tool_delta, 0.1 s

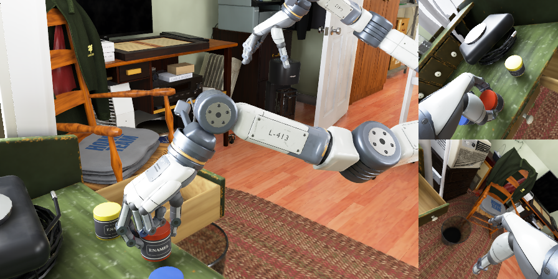R 154 217 1095, 0 100 0, -87 0 49, 96, tips 15 -12 123, 21 106 124, 4 106 125, -13 107 122, -28 104 102. L -85 382 541, 4 100 3, 93 -5 36, 39, tips 15 -19 124, 24 -73 125, 6 -72 125, -10 -40 63, -21 -39 57. Camera 1217, 0 38 93, 100 -1 0

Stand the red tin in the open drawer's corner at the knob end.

R500500500 L531519483500500505485t502479496i499510498m499510496r500500497l501500499
